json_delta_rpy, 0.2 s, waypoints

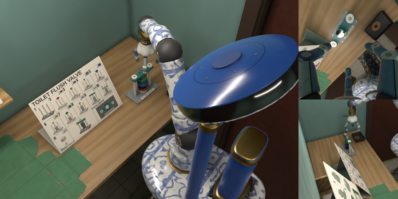R 477 -275 259, 0 -1 -100, -100 0 0, 95, tips 0 -56 147, 48 28 147, -48 28 147. Base. Camera -247 678 1472, 37 -50 -78, -80 -60 0

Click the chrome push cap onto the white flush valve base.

{"arm": {"position": {"x": -45.2, "y": 20.9, "z": 23.9}, "rotation": {"roll": 0.2, "pitch": 0.5, "yaw": 0.0}, "grip": 0.70, "thumb": {"thumb_x": 0.0, "thumb_y": -0.9, "thumb_z": 0.0}, "index": {"index_x": 2.4, "index_y": 1.1, "index_z": -0.4}, "middle": {"middle_x": -2.4, "middle_y": 1.5, "middle_z": -0.4}}, "base": {"forward": 0.0, "left": -0.1, "turn_left": 0.0}}
